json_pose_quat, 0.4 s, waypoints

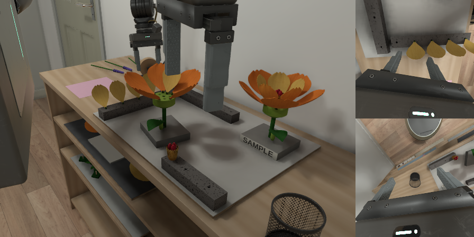R 342 -216 1244, 0 0 -100, 0 100 0, 110. L 494 489 1029, 0 -22 -97, -100 -1 0, 65. Base. Camera 201 -524 1371, 33 82 -47, 93 -37 1
{"right": {"position": [0.342, -0.216, 1.244], "rotation": [0.001, 0.000, 1.000, 0.001], "gripper": 0.110}, "left": {"position": [0.494, 0.489, 1.029], "rotation": [0.080, 0.706, -0.699, 0.079], "gripper": 0.065}, "base": [0.000, 0.000, 0.000]}

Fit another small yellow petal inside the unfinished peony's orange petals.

{"right": {"position": [0.343, -0.217, 1.243]}, "left": {"position": [0.496, 0.487, 1.011], "rotation": [0.079, 0.709, -0.697, 0.080]}}
